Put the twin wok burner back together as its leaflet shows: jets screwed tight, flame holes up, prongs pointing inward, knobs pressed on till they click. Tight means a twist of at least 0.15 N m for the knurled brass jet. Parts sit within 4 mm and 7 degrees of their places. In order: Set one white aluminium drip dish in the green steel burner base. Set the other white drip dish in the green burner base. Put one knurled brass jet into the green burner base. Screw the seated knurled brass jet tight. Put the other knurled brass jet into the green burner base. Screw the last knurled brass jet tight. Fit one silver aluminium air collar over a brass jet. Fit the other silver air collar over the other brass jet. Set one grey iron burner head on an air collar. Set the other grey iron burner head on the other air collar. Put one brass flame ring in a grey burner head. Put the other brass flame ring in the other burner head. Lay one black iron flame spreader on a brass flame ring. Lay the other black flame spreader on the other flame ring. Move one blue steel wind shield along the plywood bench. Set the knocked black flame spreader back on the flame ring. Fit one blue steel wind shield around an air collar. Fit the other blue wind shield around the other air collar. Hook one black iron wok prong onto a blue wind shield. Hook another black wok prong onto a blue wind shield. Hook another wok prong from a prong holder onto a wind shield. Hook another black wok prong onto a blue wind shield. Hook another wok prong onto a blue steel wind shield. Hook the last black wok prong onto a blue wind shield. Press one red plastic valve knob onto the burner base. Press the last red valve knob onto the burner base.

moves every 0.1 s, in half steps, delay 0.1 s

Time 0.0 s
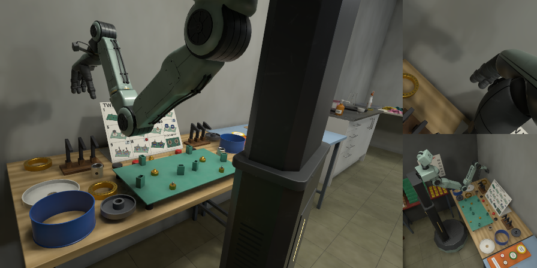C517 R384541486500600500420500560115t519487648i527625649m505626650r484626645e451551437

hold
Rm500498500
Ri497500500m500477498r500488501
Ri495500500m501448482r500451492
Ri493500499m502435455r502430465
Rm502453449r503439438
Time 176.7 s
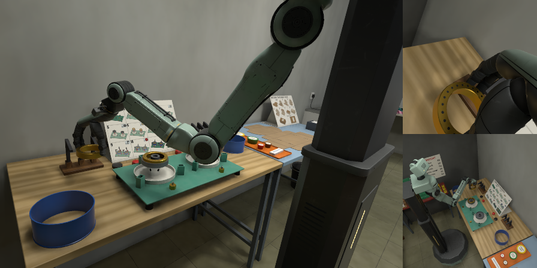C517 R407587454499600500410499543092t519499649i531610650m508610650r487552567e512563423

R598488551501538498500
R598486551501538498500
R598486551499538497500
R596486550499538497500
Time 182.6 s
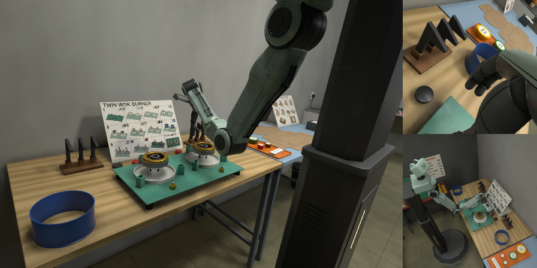C517 R506586541500600499561500579072t519512649i531602650m508602650r487548580e534565446

R480536572503524499500t500506500i499496500m500497500r500500499
R483556560503518499500t500499500i500498500r500501500
R486568546504514502500t500504500i500495500m500495500
R491570526504510502500t500502500i500498500m500498500
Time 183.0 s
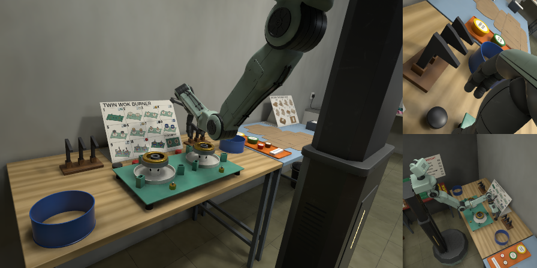C517 R501596556501600499573500568063t520515649i531598650m508598650r487549579e526556460

R496562509t501513499i499494500m500494499r500500498
R499534502t500501500i500498500m500498500r500499500
hold
hold
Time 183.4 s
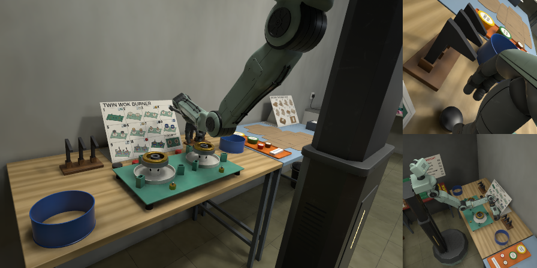C517 R501606559501600500575500566053t520522649i530593650m508594649r487548579e525553462

R500502500i500501500
hold
R500504500
R500516500
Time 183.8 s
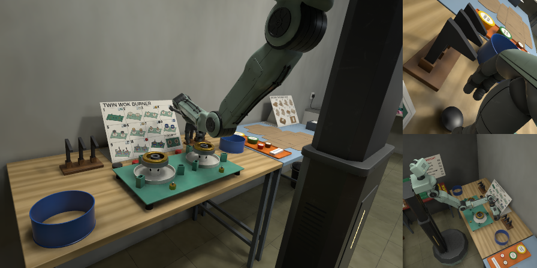C517 R501606559500600501575499566058t519517649i531594650m508594650r487548580e525554462

R500532500
R498544499
R498546499
R500540500
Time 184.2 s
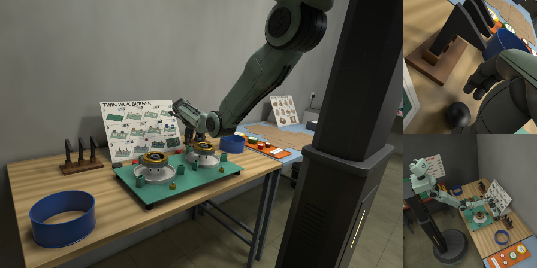C517 R500614559500600500575499566058t519517649i531595650m508594650r487548580e525554462

R500528500
R501514498
R501502498499498502500
R500500500
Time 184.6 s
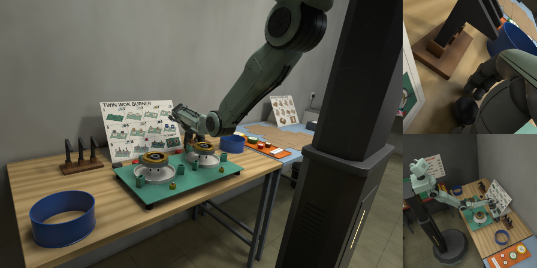C517 R500619559500600500575500566058t519517649i531595650m508594650r487548580e525553462

R500500500500500500500
hold
Rt500503500i500497500m500498500
Rt500505500i500495500m500495500
Rt500505500i500495500
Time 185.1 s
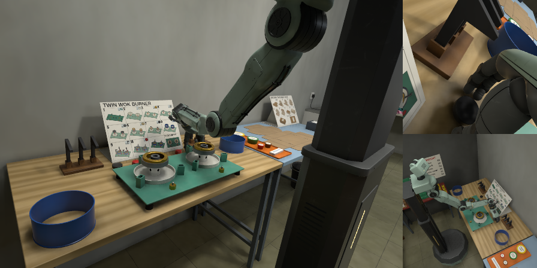C517 R500619559500600500575500566057t519518649i531594650m508594650r487548580e525554462

Rt500505500i500495500m500495500
Rt500504500i500495500m500495500
Rt500504500i500495500
Rt500504500i500495500m500495500
